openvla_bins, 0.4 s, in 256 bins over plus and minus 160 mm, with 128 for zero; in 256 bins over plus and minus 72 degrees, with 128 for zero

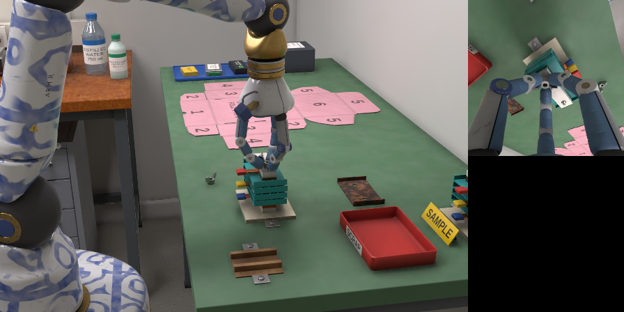R 56 7 1043, 3 92 40, -56 -31 77, 12, tips 0 -15 146, 12 5 146, -13 8 147. Base. Camera 1362, -2 -92 -38

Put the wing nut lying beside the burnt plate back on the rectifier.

127 107 120 128 128 128 64 128 118 128 137 134 128 121 132 128 128 128 128
